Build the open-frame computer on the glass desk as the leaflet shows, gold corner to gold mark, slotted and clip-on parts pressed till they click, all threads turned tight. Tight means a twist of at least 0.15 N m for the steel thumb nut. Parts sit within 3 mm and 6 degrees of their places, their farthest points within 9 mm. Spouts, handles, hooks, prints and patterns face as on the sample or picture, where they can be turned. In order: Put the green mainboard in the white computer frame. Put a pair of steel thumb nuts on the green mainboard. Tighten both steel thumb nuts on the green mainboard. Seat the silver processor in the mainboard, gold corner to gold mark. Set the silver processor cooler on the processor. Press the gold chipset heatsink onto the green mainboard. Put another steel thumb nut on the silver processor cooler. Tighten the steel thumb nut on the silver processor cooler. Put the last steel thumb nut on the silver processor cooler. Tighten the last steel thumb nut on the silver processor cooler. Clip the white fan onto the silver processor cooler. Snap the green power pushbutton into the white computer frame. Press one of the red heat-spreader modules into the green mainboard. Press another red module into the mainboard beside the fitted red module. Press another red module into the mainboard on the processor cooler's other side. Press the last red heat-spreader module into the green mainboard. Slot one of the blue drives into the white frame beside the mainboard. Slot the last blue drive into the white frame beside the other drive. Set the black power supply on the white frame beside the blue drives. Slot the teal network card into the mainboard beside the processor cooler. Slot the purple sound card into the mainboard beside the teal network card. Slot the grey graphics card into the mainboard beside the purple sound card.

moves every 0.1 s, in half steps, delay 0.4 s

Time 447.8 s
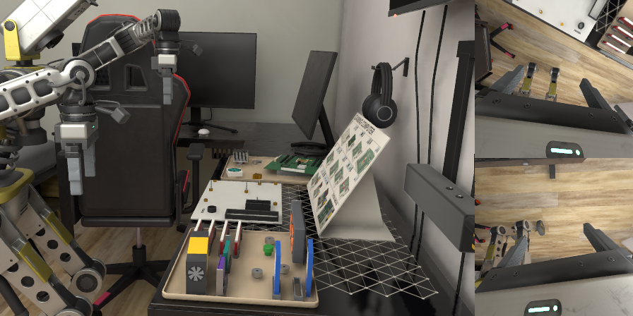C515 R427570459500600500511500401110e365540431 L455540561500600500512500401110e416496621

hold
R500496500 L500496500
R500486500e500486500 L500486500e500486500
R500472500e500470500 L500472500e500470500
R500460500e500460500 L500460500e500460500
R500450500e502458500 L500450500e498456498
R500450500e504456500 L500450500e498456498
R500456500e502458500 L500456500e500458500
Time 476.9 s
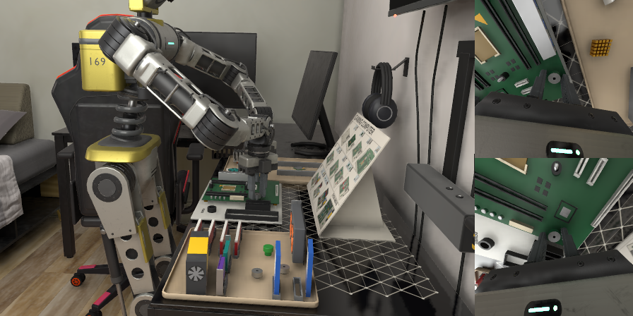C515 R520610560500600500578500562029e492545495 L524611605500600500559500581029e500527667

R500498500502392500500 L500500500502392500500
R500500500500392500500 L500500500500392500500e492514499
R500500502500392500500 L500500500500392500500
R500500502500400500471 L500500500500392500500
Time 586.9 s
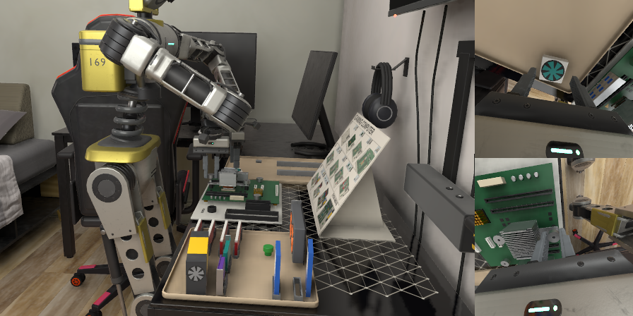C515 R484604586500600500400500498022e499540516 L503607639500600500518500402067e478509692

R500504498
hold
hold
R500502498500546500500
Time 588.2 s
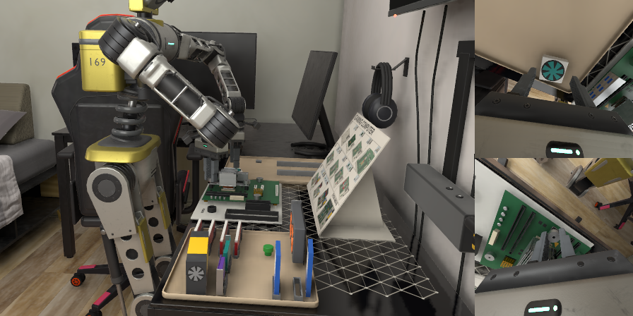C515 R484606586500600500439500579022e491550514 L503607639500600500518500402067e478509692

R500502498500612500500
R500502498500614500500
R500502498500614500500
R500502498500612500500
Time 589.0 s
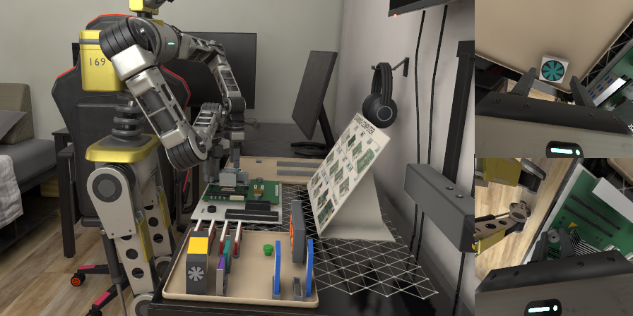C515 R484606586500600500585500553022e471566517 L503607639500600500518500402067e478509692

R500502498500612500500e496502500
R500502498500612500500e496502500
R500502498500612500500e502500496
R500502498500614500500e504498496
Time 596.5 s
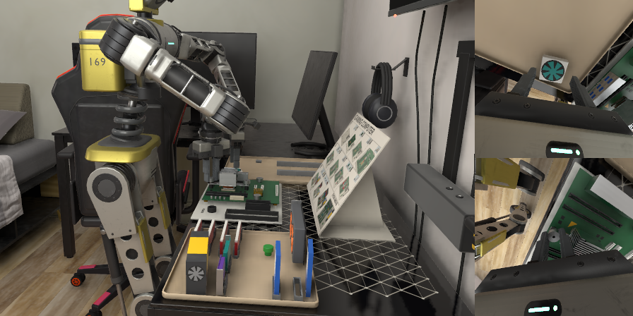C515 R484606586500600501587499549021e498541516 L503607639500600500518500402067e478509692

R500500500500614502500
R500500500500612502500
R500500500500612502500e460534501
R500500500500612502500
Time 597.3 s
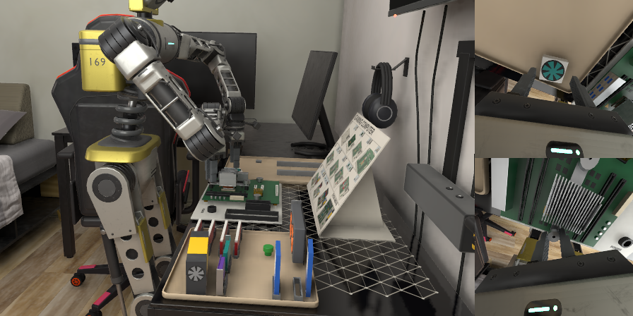C515 R484606586501600500540499408021e483557514 L503607639500600500518500402067e478509692

R500500502502612500500
R500500500502608500500
R500500500500582500500e461516515
R500500500500554500510
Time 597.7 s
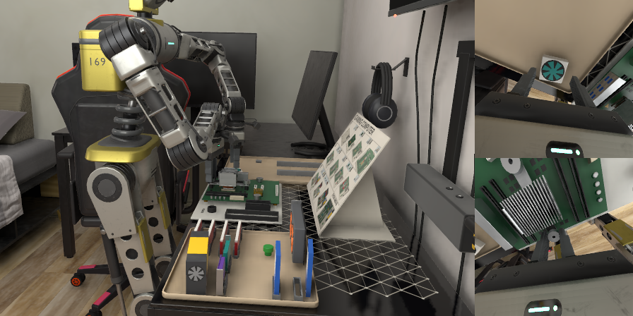C515 R484606586500600499459500409021e473565516 L503607639500600500518500402067e478509692

R500500500500526500508
hold
hold
hold
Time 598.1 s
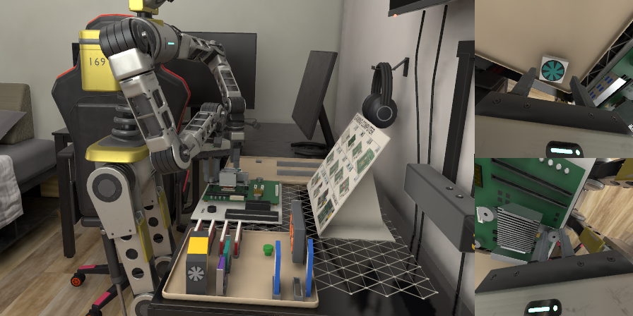C515 R484606586500600499410500456021e462570520 L503607639500600500518500402067e478509691

hold
R500500502502456500500
R500500502502412500500
R500500500500394500500e560476476
R500500500500392500500
R500500500500392500500
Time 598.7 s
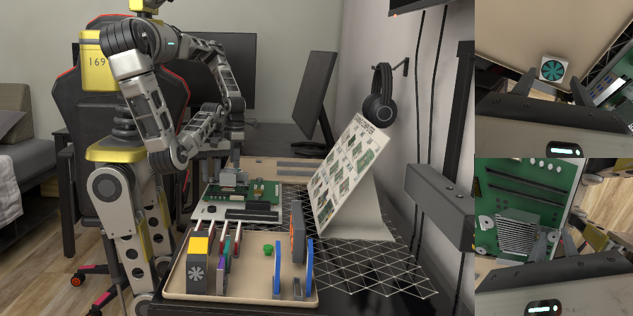C515 R484606586500600499407500462029e460570521 L503607639500600500518500402067e478509692

R500500500500392502500
R500500498500392502500
R500500500500394502500e551462490
R500498500500394500500
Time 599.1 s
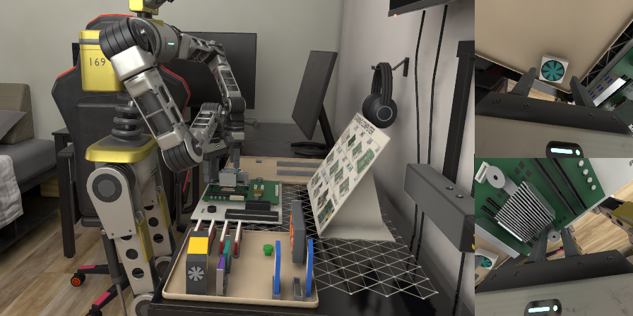C515 R484606586501600500455500411029e471566517 L503607639500600500518500402067e478509692

R500498500500392500500
R500500500502392502500
R500500502502392502500
R500500500500394500500
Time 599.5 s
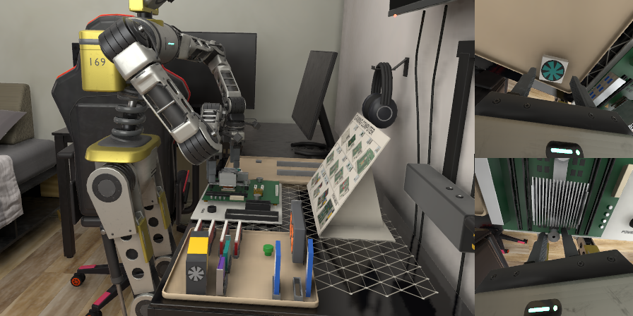C515 R484606586500600500533500405029e482559515 L503607639500600500518500402067e478509692

R502500500500392500500
R500500500500392500500
R500500500500392500500e531458510
R502498502500392500500
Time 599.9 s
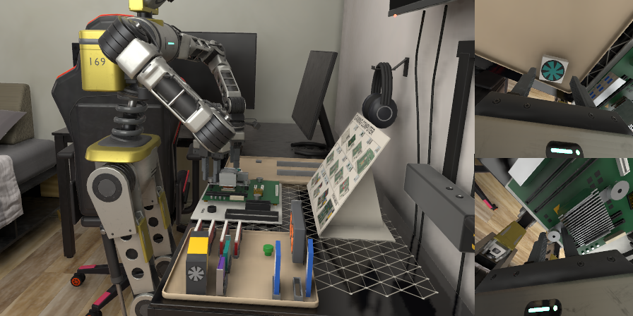C515 R484606586499600500591501458029e490551514 L503607639500600500518500402067e478509691

R502500500500392500500
R500500500500394500500
R498500500502394500500
R498500500500392502500
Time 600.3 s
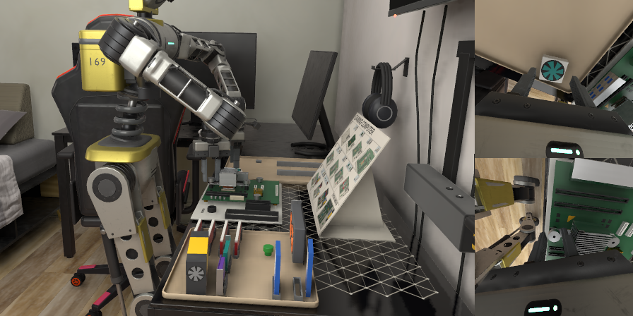C515 R484606586500600500593500536029e497543516 L503607639500600500518500402067e478509691

R500500500500392500500
R502498500500392500500
R500498500500392500500
R500500500500392500500
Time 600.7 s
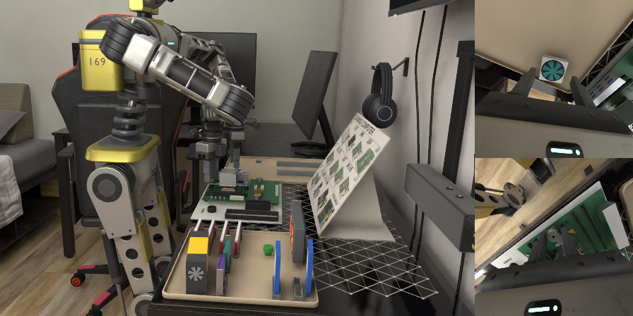C515 R484606586500600500540500592029e502535518 L503607639500600500518500402067e478509691

R500500500500392500500
R500500500500392500500
R500500500500392502500
R500500502500392502500
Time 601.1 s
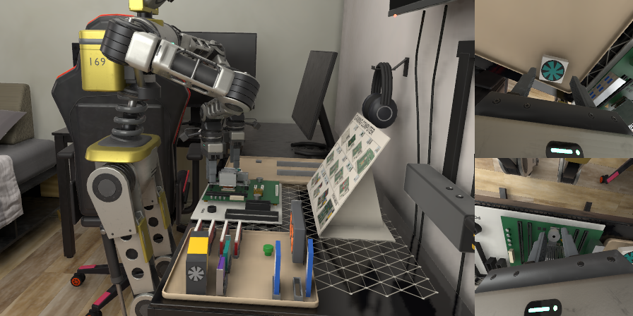C515 R484606586500600499462501592029e505527522 L503607639500600500518500402067e478509691

R502500500500400500500e507466517
R500500500502438500500
R500500500500478500500
R500500500500496500500
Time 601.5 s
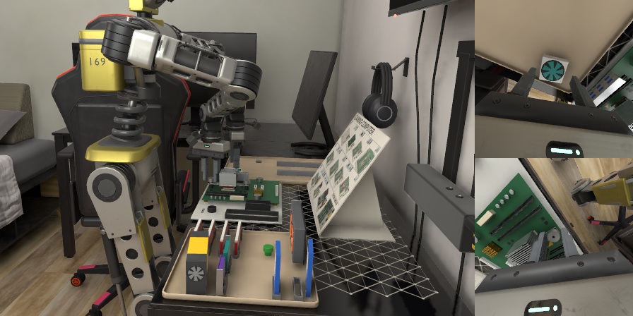C515 R484606586500600500407500537029e507521525 L503607639500600500518500402067e478509691

R500500500500500500471
hold
hold
hold
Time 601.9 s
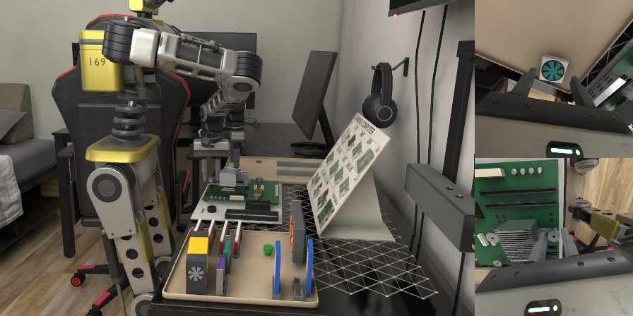C515 R484606586500600500401500490029e508516528 L503607639500600500518500402067e478509692

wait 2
R500500500500546500500
R500500500500592500500
R500500500500612500500
R500500500500612500500
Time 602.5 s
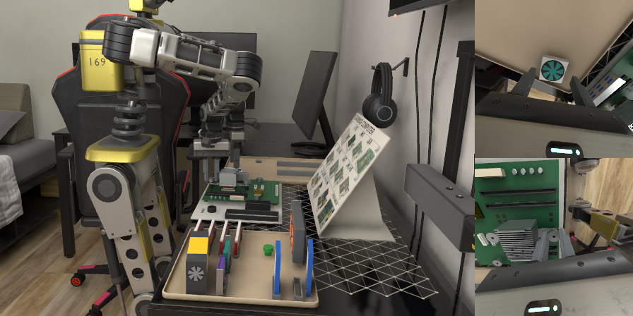C515 R484606586500600500401500490021e508516528 L503607639500600500518500402067e478509692

R500500500500612500500
R500500500500612500500
R500500500500614500500
R500500500500614500500
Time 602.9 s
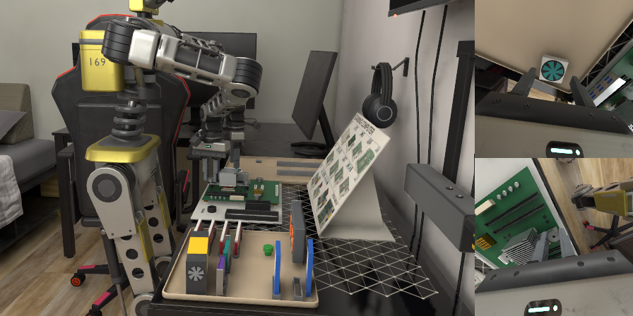C515 R484606586500600500409500542021e507521525 L503607639500600500518500402067e478509692

R500500500500612500500
R500500500500612500500e485532487
R500500500500612500500
R500500500500612500500
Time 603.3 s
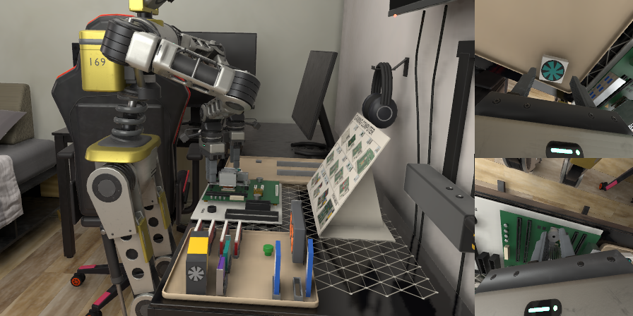C515 R484606586500600500471500596021e505528521 L503607639500600500518500402067e478509692

R500500502500612500500
R500500502500612500500
R500498502500612500500
R500498502500614500500e474536492
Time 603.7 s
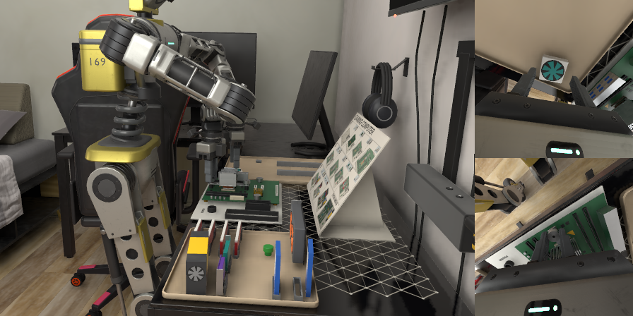C515 R484606586500600500551500586021e501536518 L503607639500600500518500402067e478509692

R500498502500614500500
R500498502500612500500
R500498502500612500500
R500498502500612500500
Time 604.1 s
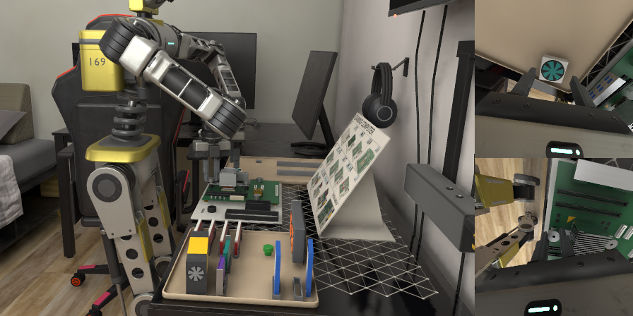C515 R484606586500600500598500520021e496545515 L503607639500600500518500402067e478509691

R500498502500612500500
R500498502500612500500e460532503
R500498502500612500500
R500498502500612500500
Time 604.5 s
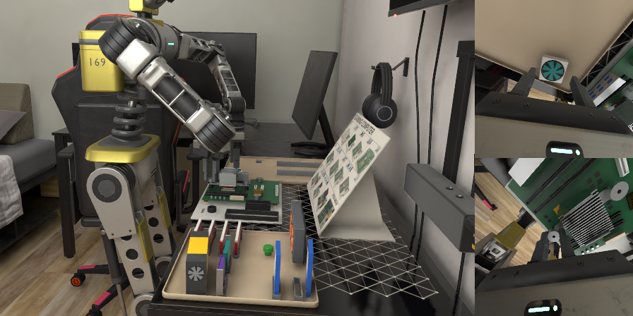C515 R484606586500600500580500440021e488553514 L503607639500600500518500402067e478509692

R500498502500612500500
R500498500500612500500
R500498500500612500500e449526516
R500498500500608500500
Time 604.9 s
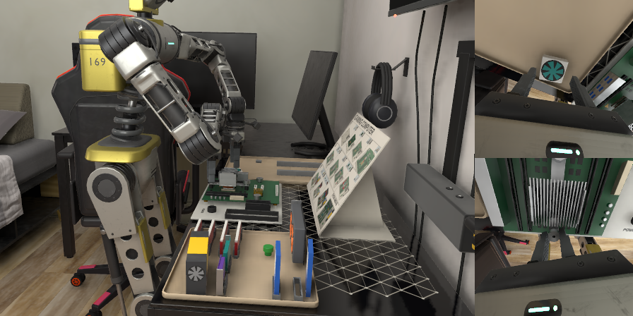C515 R484606586500600500510500400021e479561515 L503607639500600500518500402067e478509692

R500498500500582500500
R500498500500554500510
R500498500500526500508
R502500500500508500500
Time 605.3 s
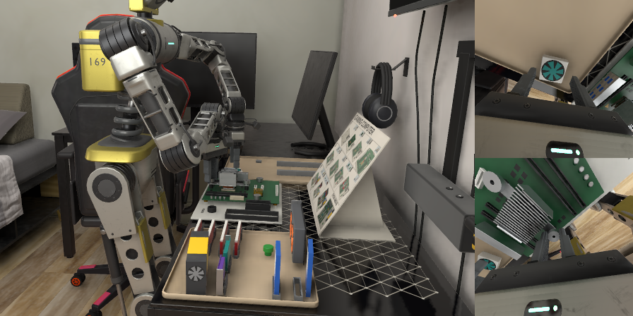C515 R484606586500600500433500426021e467568518 L503607639500600500518500402067e478509692

hold
hold
hold
hold
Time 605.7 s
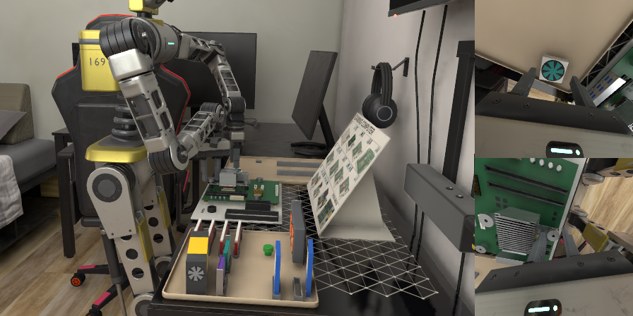C515 R484606586500600500407500463029e460570521 L502607639500600500518500402067e478509692

R500500500500456500500e529490488
R500500500500410500500
R500500500500392500500
R498502500500392502500
R500500500500394500500e555468484
R500500500500394500500
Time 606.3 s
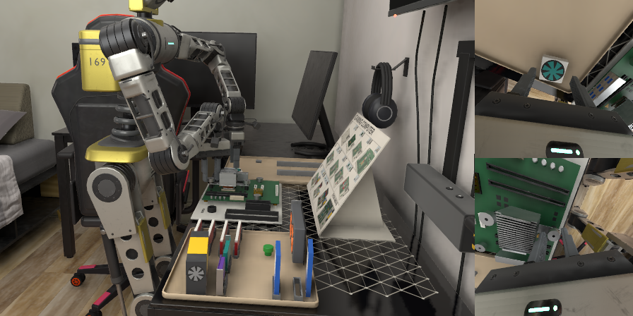C515 R484606586501600500412501452029e463569520 L502607639500600500518500402067e478509692

R500500500500392500500
R500500500500392502500
R500500500500392502500
R500500500500392500500e546462497
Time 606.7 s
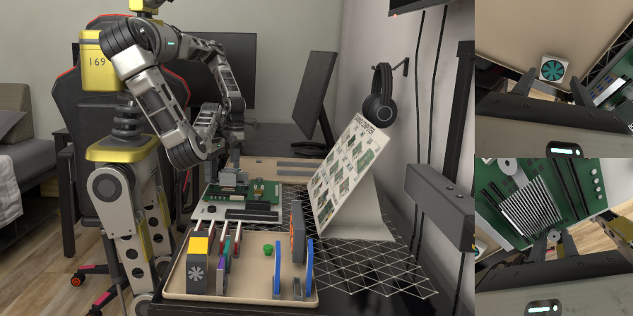C515 R484606586501600500473500404029e474564516 L503607639500600500518500402067e478509691

R500500500500394500500
R500500500500394500500
R500500500500392500500
R502498502500392500500
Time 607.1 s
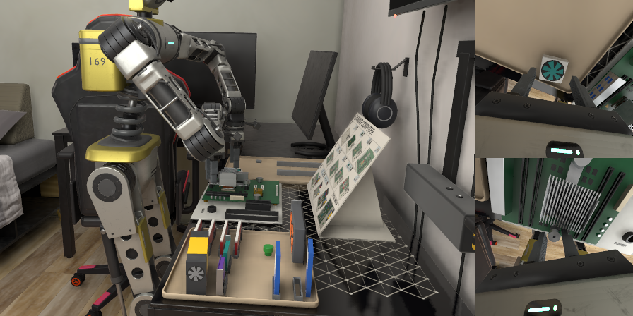C515 R484606586500600500551500414029e484557514 L503607639500600500518500402067e478509691

R500500502500392500500
R500500500500392500500
R500500500500392500500e529456510
R500500500500392500500
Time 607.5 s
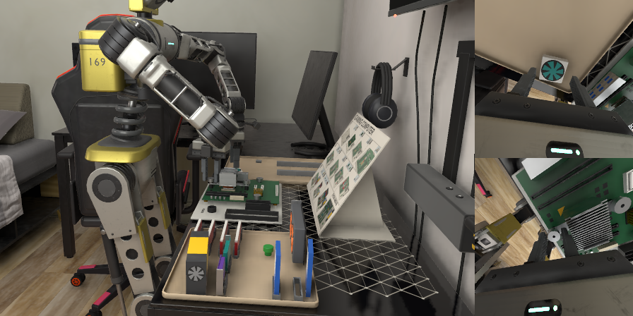C515 R484606586500600500597500476029e492549515 L503607639500600500518500402067e478509692

R502500500500394500500
R500500500500394500500
R500500500500392500500
R500500500500392502500
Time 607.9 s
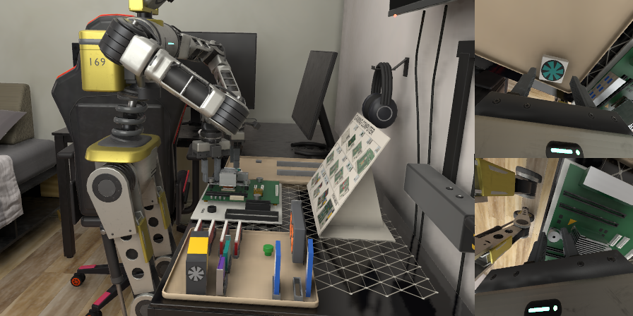C515 R484606586500600500584500554029e499540517 L503607639500600500518500402067e478509692

R500500500500392500500
R500500500500392500500
R500498500500392500500
R500498500500392500500
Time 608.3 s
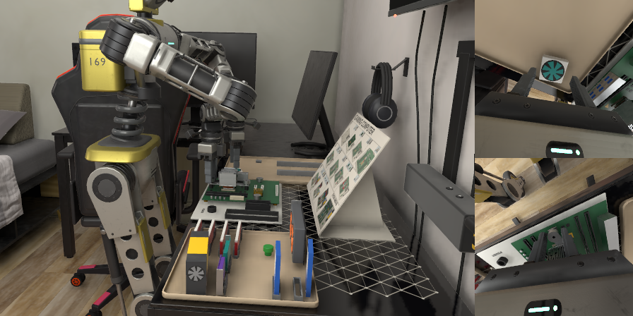C515 R484606586500600500521500598029e503532519 L503607639500600500518500402067e478509691

R500500500500392500500
R500500500500392500500
R500500500500392500500
R502500500500400500500
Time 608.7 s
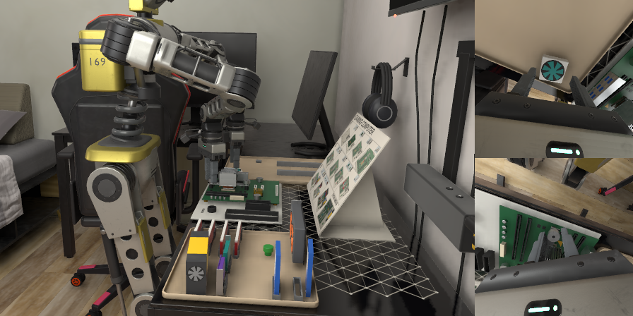C515 R484606586500600500444500583029e506525523 L503607639500600500518500402067e478509691

R502500502500438500500
R500500500500476500500
hold
R500500500500500500471
